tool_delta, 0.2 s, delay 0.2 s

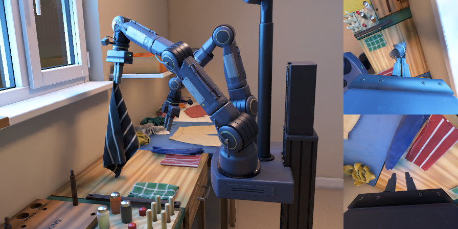R -38 441 1614, -25 97 6, 33 15 -93, 25. L -230 173 1383, -15 98 -15, -75 -2 66, 2. Base. Camera 1353, -1 23 97, 100 4 0

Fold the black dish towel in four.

R500500500 L498498499498516512503 B500500500
